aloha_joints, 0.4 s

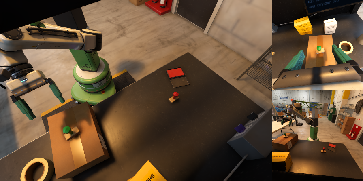R joints -99 77 56 128 -54 -102 127, 674 342 292, 52 53 -67, 71 -71 0, 94. Torso joints 444. Camera 810 688 713, -52 -11 -85, -18 98 -2
[-1.732, 1.342, 0.984, 2.227, -0.942, -1.772, 2.213, 1.00, 0.444]

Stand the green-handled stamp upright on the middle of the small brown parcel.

[-1.728, 1.343, 0.979, 2.225, -0.942, -1.776, 2.215, 1.00, 0.444]
